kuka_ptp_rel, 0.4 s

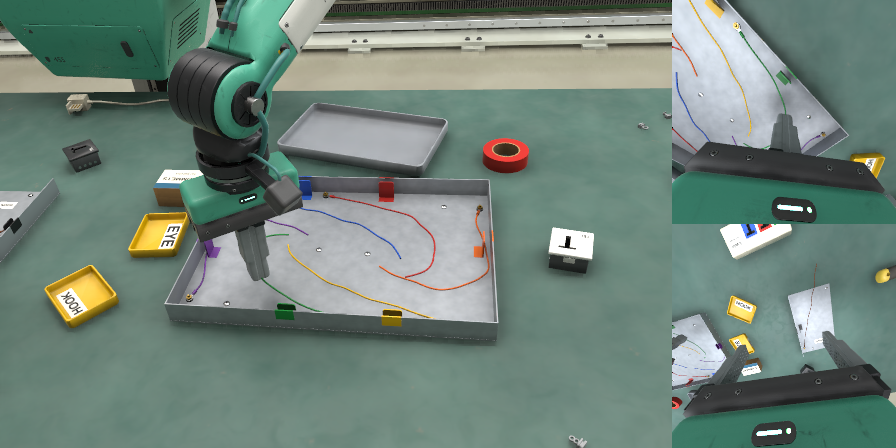R joints 109 1 -88 74 -72 97 -105, 567 114 219, 0 0 -100, 0 -100 0, 110. L joints -39 127 20 103 114 -61 67, 547 444 39, 0 0 -100, 65 -76 0, 0. Torso joints 536. Camera 1012 694 490, -75 -25 -61, -25 96 -8

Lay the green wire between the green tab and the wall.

L: PTP_REL {A1 -2.80, A2 2.20, A3 3.60, A4 -6.98, A5 3.49, A6 -2.89, A7 -6.58}
